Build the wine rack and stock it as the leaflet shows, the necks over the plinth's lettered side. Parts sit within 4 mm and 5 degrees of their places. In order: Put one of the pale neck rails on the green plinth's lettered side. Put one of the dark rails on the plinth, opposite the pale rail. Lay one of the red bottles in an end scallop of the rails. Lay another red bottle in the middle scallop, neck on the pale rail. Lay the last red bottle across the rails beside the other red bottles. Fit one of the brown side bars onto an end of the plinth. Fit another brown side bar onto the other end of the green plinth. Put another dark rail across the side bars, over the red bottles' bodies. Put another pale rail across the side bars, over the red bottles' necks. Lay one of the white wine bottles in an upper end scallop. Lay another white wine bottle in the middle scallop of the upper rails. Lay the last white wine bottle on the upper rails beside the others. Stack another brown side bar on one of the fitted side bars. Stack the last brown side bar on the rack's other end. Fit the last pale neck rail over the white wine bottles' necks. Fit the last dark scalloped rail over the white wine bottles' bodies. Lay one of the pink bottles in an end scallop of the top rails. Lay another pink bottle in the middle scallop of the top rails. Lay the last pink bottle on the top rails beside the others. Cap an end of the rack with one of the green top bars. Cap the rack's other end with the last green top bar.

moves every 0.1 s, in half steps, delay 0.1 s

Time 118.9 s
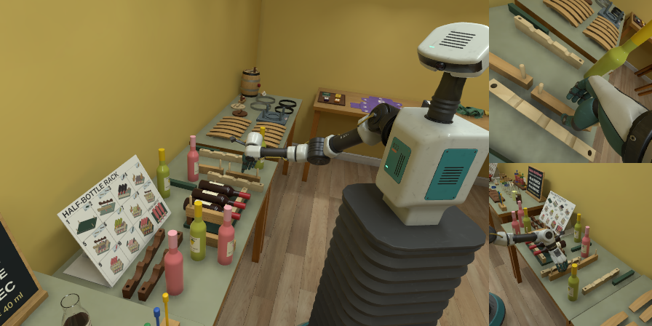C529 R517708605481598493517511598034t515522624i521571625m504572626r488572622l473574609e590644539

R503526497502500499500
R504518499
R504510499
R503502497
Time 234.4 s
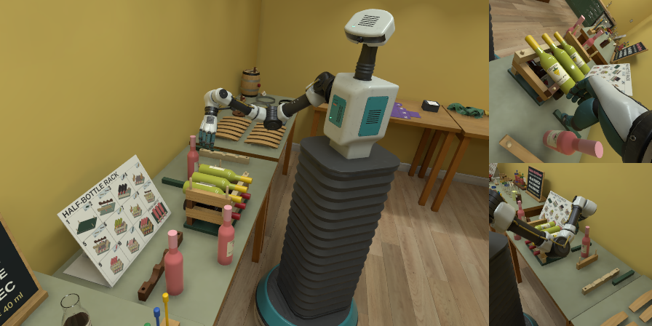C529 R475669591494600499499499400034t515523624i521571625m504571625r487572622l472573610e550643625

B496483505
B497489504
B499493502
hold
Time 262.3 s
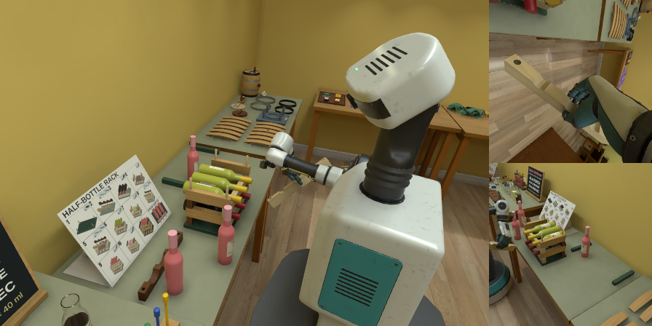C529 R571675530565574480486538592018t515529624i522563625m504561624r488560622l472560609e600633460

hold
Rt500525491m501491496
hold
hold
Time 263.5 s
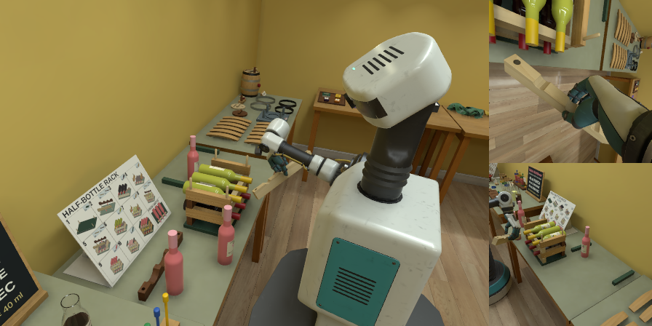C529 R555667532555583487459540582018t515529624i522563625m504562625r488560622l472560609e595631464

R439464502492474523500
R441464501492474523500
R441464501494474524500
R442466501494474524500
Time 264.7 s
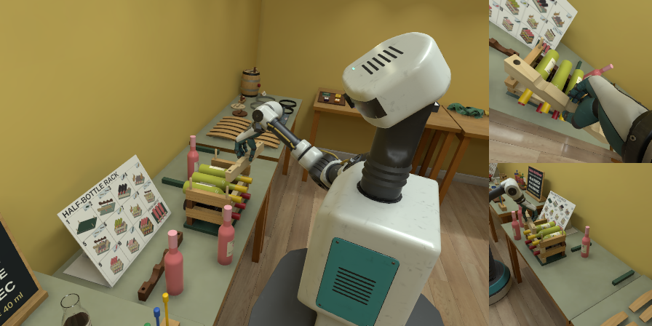C529 R514653532511599497407512534018t515529624i522563625m504562625r488560622l472560609e579627468

R471518492503472518500
R487512494502482510500
hold
R500494496501500502500t501525491i499487496m500492497
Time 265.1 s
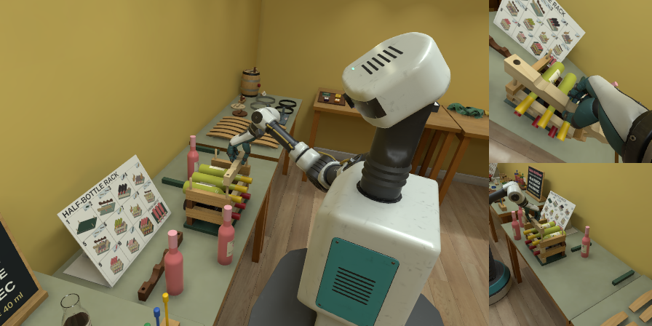C529 R508657532502600499402502518018t515529624i522563625m504562625r488560622l472560609e577628467

hold
hold
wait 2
R503496497
hold
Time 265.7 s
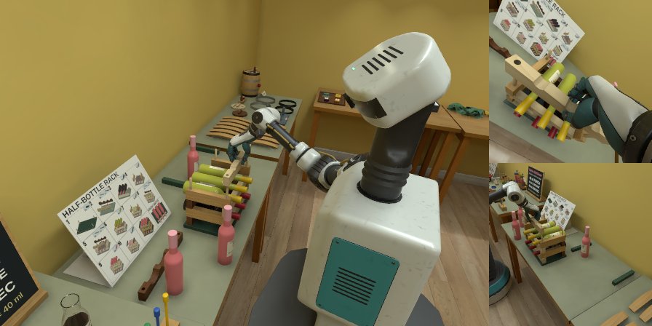C529 R508657532501600499402501518018t515529624i521563625m504562625r488560622l472560609e577628467

hold
hold
R503500497
R505504496
R505504496498498501500
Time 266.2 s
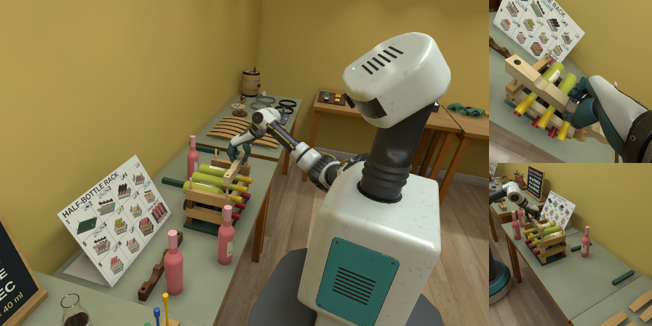C529 R508657532501600499402501519018t515529624i521563625m504562625r488560622l472560609e578628467

R503502497
R501502497500500500500
R500504496
R500504496
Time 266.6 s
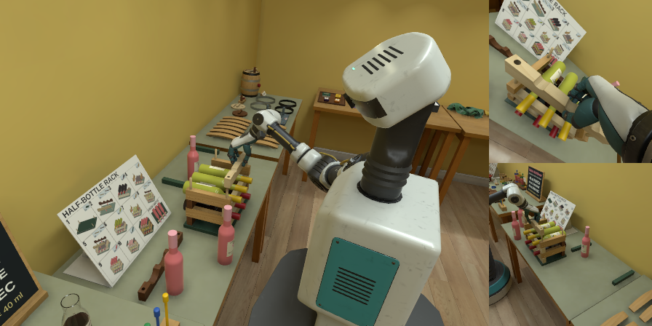C529 R509659532501600498402501518018t515529624i521563625m504562625r488560622l472560609e578629467

R500504496
hold
hold
hold
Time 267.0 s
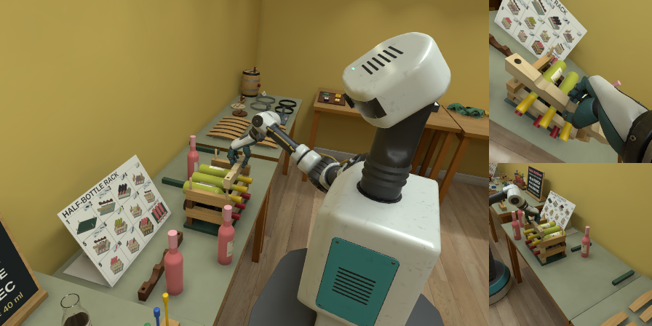C529 R509661531501600498402501518018t515529624i521563625m504562625r488560622l472560609e578629467

R501494497
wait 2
R499494496
R500494496502500499500
R502496495
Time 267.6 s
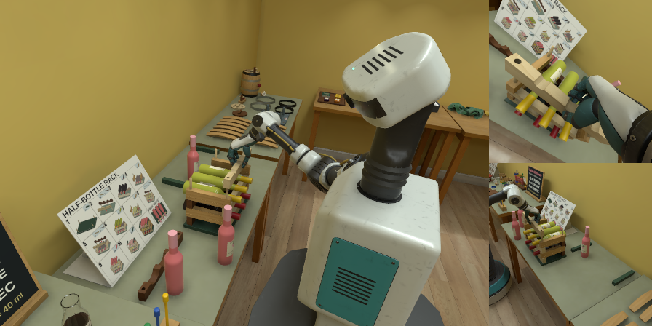C529 R508661532501600498402501518018t515529624i521563625m504562625r488560622l472560609e578629467

R503498497502500499500
R500498496502500499500
R500496496
hold
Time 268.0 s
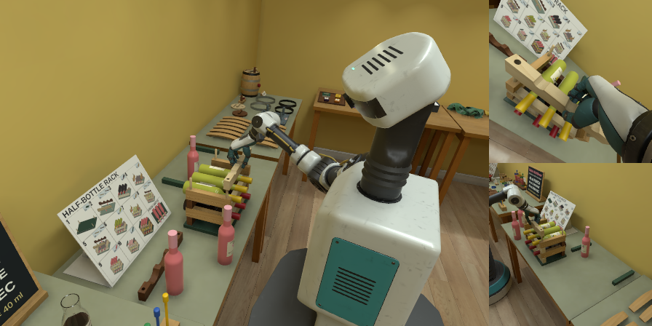C529 R508661532501600500402502518018t515529624i521563625m504562625r488560622l472560609e578630467

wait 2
R501496497
R501498497498500501500
R501504497
R500512496
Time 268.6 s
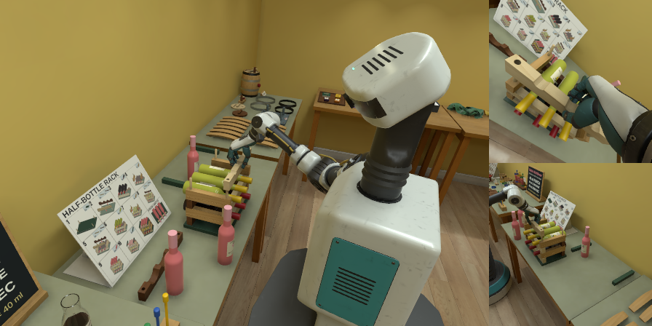C529 R508661532501600500402502518018t515529624i521563625m504562625r488560622l472560609e578630467

R500520496
R500526496
R500528496
R501526497
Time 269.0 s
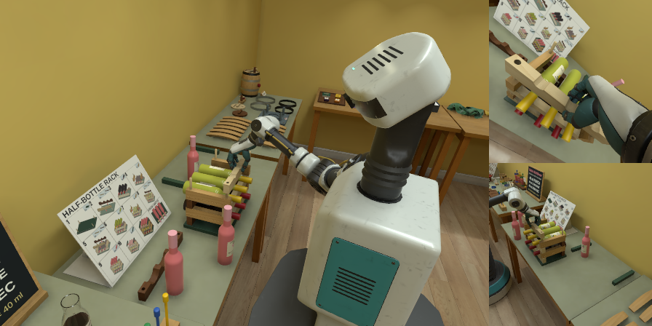C529 R508666532501600499402502518018t515529624i521563625m504562625r488560622l472560609e577631466

R503520497
R503512497
R500506496
R500502496
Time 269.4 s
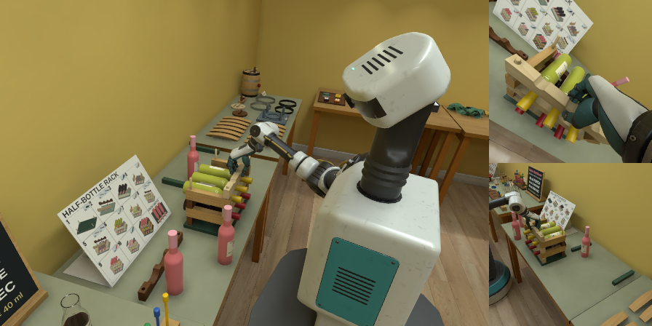C529 R508672532501600499402501518018t515529624i521563625m504562625r488560622l472560609e577633465

hold
hold
R501498497t501513496i499493498m500496498r500498499
Rt500499500i500499500m500499500r500499500
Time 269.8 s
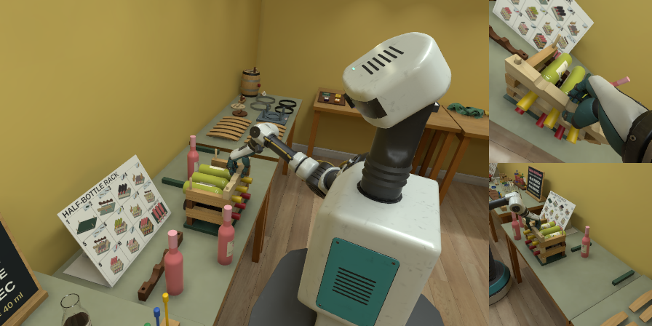C529 R508672532501600499402501518018t515529624i521563625m504562625r488560622l472560609e577633464

Rt500498500i500502500m500502500r500502500l500502500
Rt500496500i500504500m500504500r500505500l500505500
Rt500495500i500507500m500509500r500507500l500512500
Rt500495500r500510500
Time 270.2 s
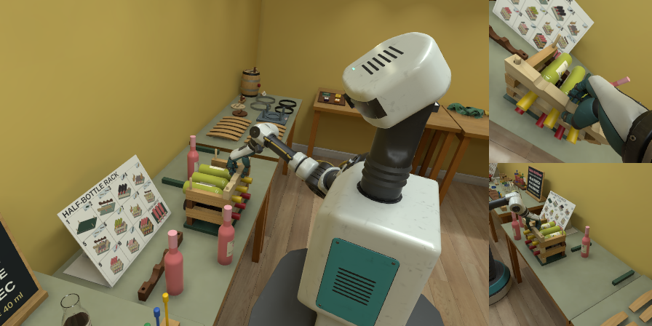C529 R508673532501600499402501518024t515526624i521565625m504564625r487562622l472562609e577633464

Rt500498500m500505500r500507500l500508500
Ri500501500
R500480496
R500450496
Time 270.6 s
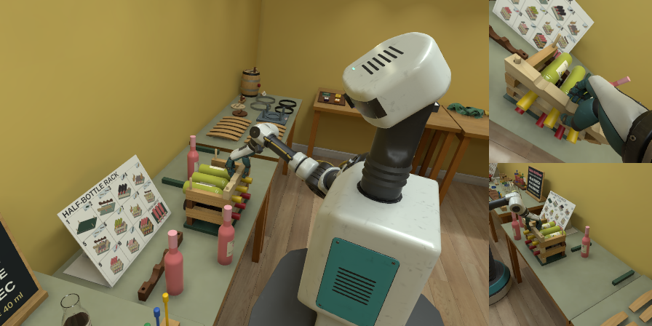C529 R508673532501600499402501518034t515522624i521571626m504571625r487571622l472572609e577633464

R494434490
R482438475497498503500
R462458457493496505500l501501500
R440478438490494506500
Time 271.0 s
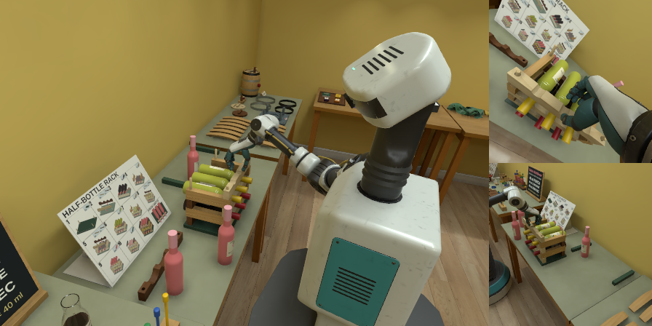C529 R507662529500600498402501518034t515522624i521571626m504571625r487571622l472573609e577631466

R428498423490494506500l500501500
R425508415490494508500
R431516415490494508500
R435524414490494508500
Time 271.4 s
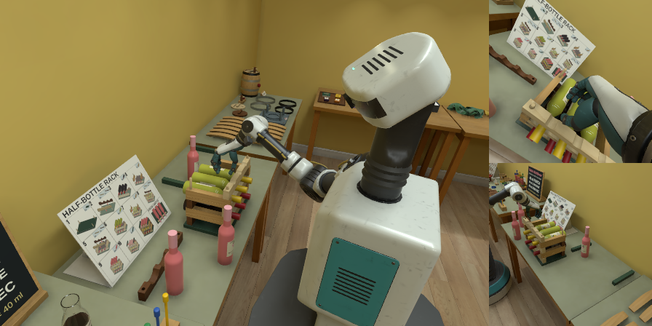C529 R493661515496600491401497513034t515522624i521571626m504571625r487571622l472574609e571636462

R439530414492494507500
R444536415492494507500
R444540415490496508500
R442542417490498508500
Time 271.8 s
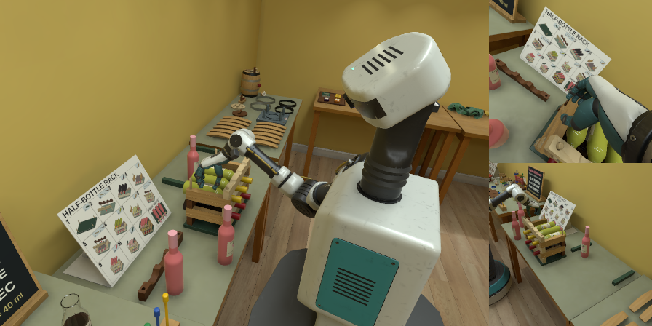C529 R479668496491598484401493509034t515522624i521571626m504571625r487571622l472574609e565646453

R442546417490498508500
R443548419492498507500
R445550423492498507500
R446552422492498507500
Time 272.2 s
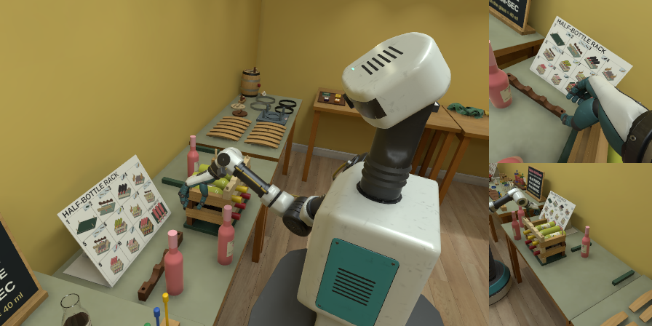C529 R467678479486596477401488508034t515522624i521571626m504571625r487571622l472574609e557654441

R446554422491500505500
R446554422492500507500
R447556424492500507500
R450562427492502507500
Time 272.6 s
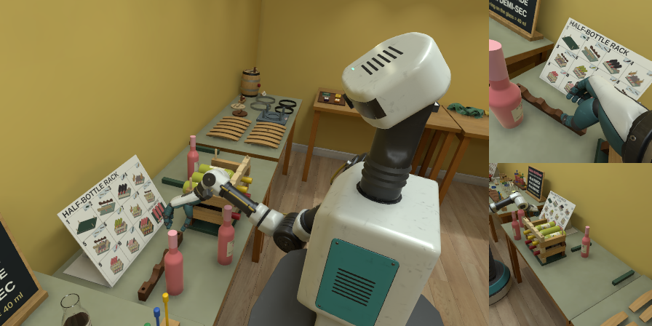C529 R455690463482594471402484509034t515522624i521571626m504571625r487571622l472574609e549660428

R459562439494504507500
R472564455493504505500
R485550472495504504500
R496522489
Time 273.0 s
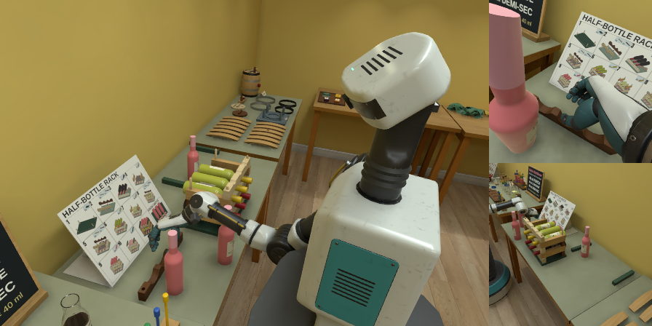C529 R446704450478591466403480511034t515522624i521571626m504571625r487571622l472574609e544661418

hold
hold
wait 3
R499496498
hold
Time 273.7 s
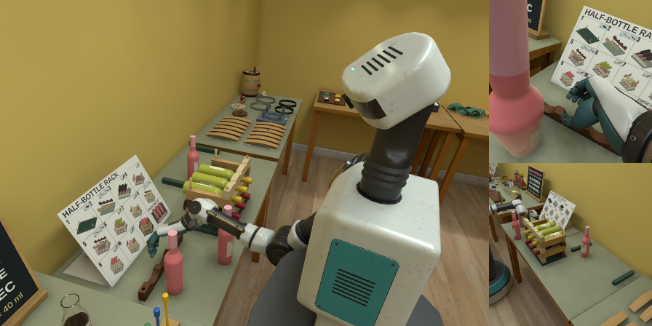C529 R445707448476591465403479513034t515522624i521571626m504571625r487571622l472574609e544661417

R499496498
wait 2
R500526500
R500554500
R500556500
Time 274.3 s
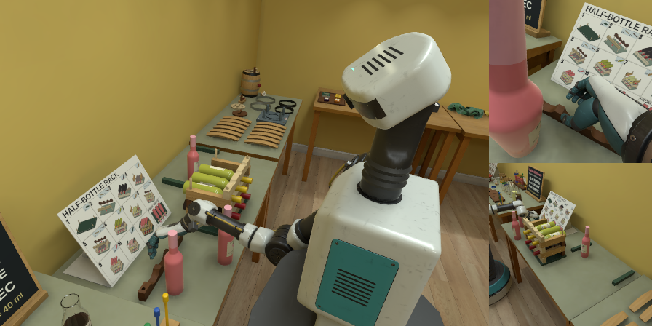C529 R445711449477591465403480512034t515522624i521571626m504571625r487571622l472574609e543661417

R500542500501502502500
R501530497
R503522497
hold
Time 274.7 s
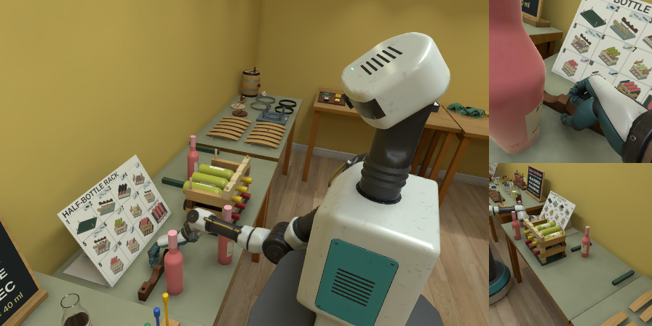C529 R445721449475591465403479513034t515522624i521571626m504571625r487571622l472574609e541660419

R501500497
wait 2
Rt500504500i500494499m500496500r500495500l500494500
Ri500494499
Rt500504500i500495500m500496500r500495500
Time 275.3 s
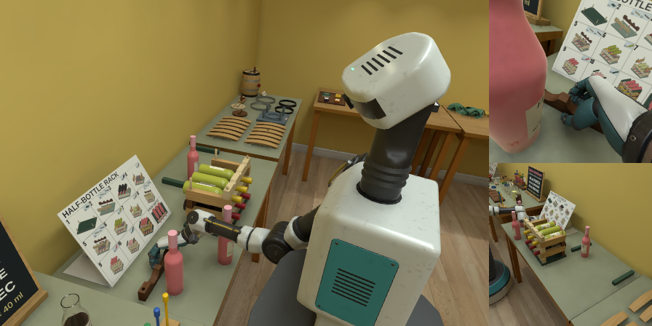C529 R445722449475591466403479513030t515524624i521568625m504569625r487569622l472571609e541659419

Rt500504500i500502500m500496500r500495500l500495500
Rm500496500r500495500l500495500
Rt500499500m500496500r500495500l500495500
Rm500496500r500495500l501495500
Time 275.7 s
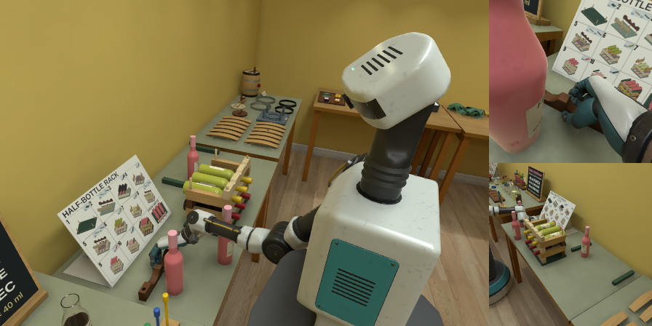C529 R445722449475591466403479513024t515528624i521569625m504565625r487563622l472564609e541659419

Rt500504499i500499500m500499500r500500499l501500500
Rt501516496i500493499m500498499r500501500
Rt502525492i499488497m500496498
Rt502525492i499488497m500493497
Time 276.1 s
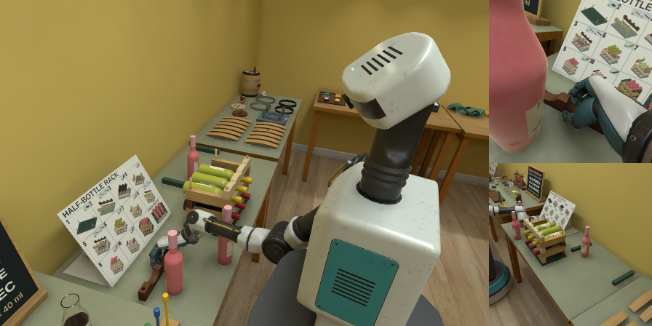C529 R445722449476591466403479513020t516530624i521567625m504564625r487562622l473563609e541659419

R499496498i499487496m501490496r500497499l500499500
R499494498i500486496r501494498
R499490498
R501482497
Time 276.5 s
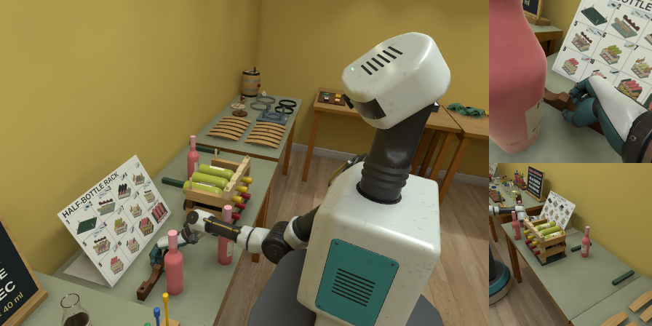C529 R445722449476591466403479513019t516532624i521567625m504564625r487561621l473563609e541659419

R501474497
R501466497t500524491
R501460497
R501458497
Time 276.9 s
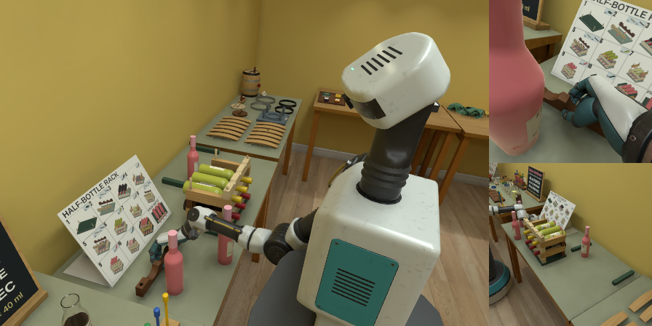C529 R445716449475591466403479513019t516531624i521566625m504563625r488560621l473563609e542660418

R499462498
R499474498
R501486497
hold
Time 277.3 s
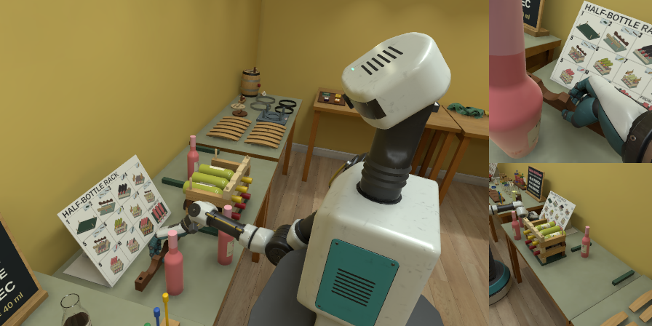C529 R445710449475591466403479513019t516531624i521566625m504563625r488560621l473563609e543661417

hold
hold
R489466521502498499500
R477436545
R471418558503498501500
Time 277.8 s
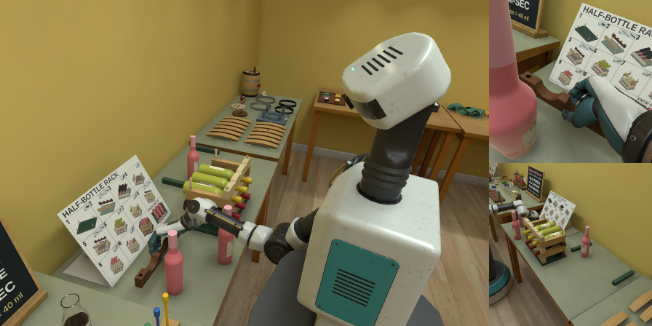C529 R443706452476591466403479513019t516531624i521566625m504563625r488560621l473563609e542660418

R475424559
R480420559503498501500
R484420558
R485420557503500501500
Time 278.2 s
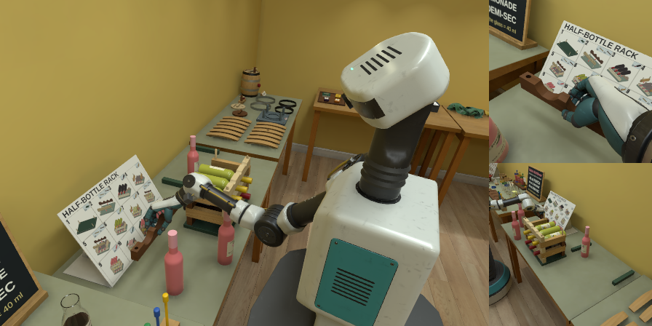C529 R438690465476591466403478511019t516531624i521566625m504563625r488560621l473563609e536652429

R488420558503502501500
R492422557
R493422559503502501500t499524491m500492497
R496432551
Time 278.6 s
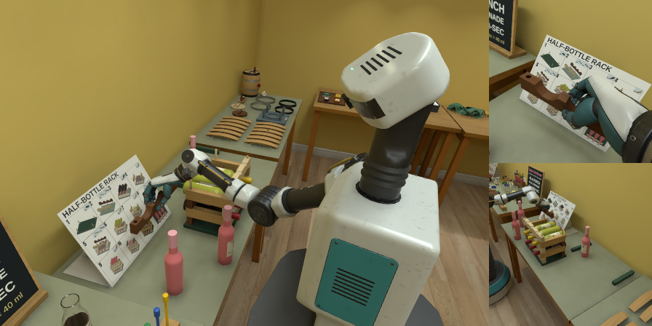C529 R435675478475591467403478512019t516531624i521566625m504563625r488560621l473563609e530642438

R498444539502502499500
R501464519
R501482504
hold
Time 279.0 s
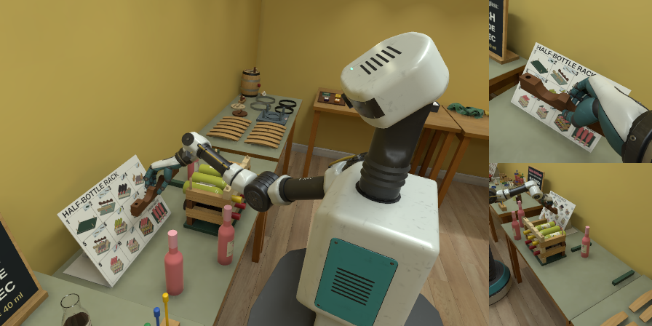C529 R435665486475592468403478512019t516531624i521566625m504563625r488560621l473563609e527633444

R501496497501502502500
hold
hold
B500499500
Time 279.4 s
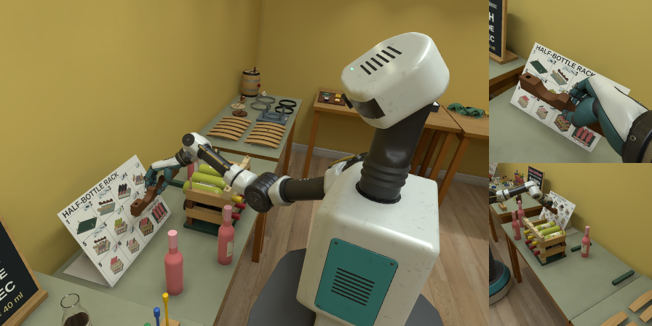C529 R434666486474591469404477513019t516531624i521566625m504563625r488560621l473563609e527634444

B502492500
B505479500
B508465499
B510456499
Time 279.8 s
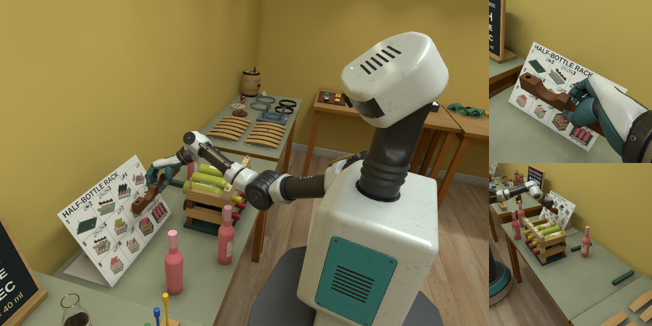C529 R435665489474592469404477513019t516531624i521566625m504563625r488560621l473563609e528633447

R506500510 B511452499
B511455500
B509463500
B506476500
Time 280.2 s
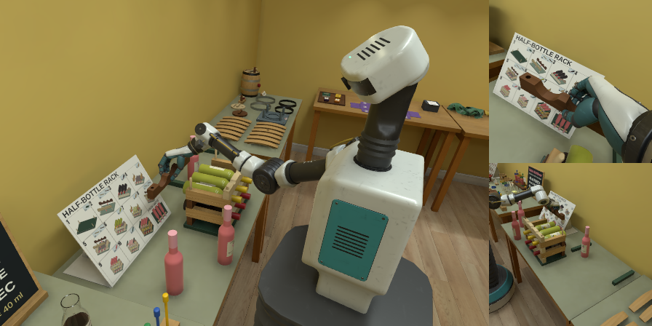C529 R442666513474591468404477514019t516531624i521566625m504563625r488560621l473563609e534633467

R497490482502498499500 B502491499
hold
hold
hold
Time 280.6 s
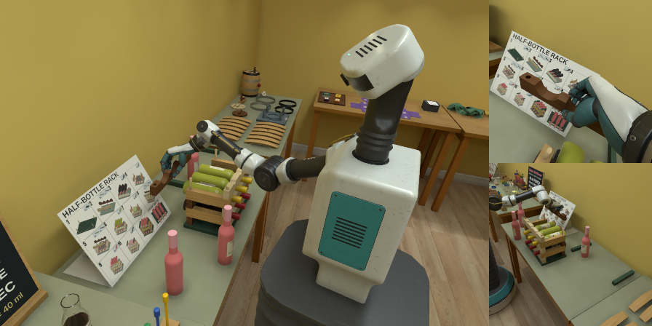C529 R442665514474592469403477513019t516531624i521566625m504563625r488560621l473563609e535634472

hold
hold
hold
Rt498524491i500488497
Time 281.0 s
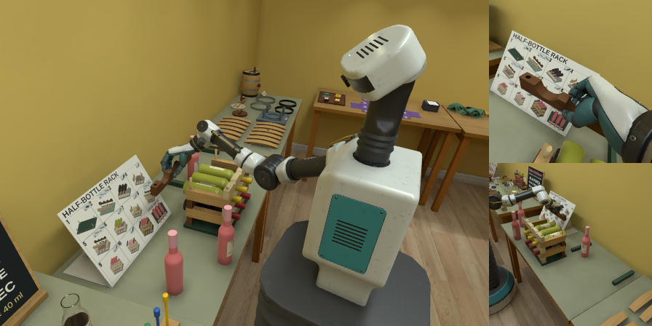C529 R443666515474591468403477513019t516531624i521566625m504563625r488560621l473563609e535633473

hold
hold
R506492500
R531482525499500498500
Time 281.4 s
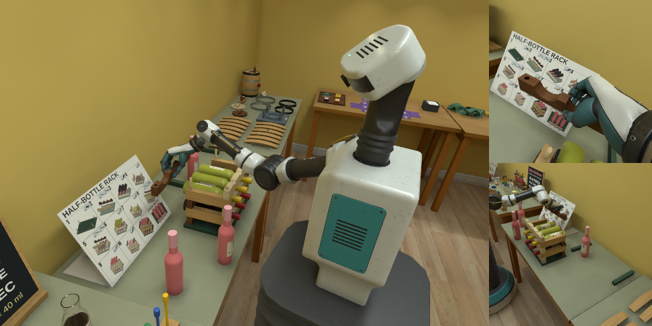C529 R443665515474591469403477513019t515531624i522566625m504563625r488561621l473563609e535633473

R560468550499500496500
R575460561497500497500
R579460560497500497500
R579462555499500496500
